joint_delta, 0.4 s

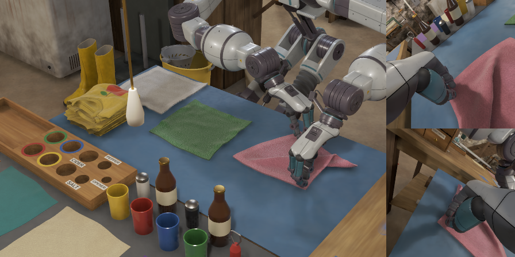R joints 115 -20 -88 71 82 -46 -5, 529 572 823, -2 15 -99, -6 99 15, 2, tips 21 48 153, 30 70 154, 6 70 154. L joints 70 89 -41 87 89 -47 1, 687 731 822, -1 0 -100, -100 -6 1, 4, tips 21 -46 153, 30 -70 154, 5 -70 154. Torso joints 291. Base. Camera 1669 1528 1805, -50 -67 -55, -79 62 -3

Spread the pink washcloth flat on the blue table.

R489527507528514494467504t501496501i500500500m500500500 L500496500495499498497501t500500500i500499501m501499501
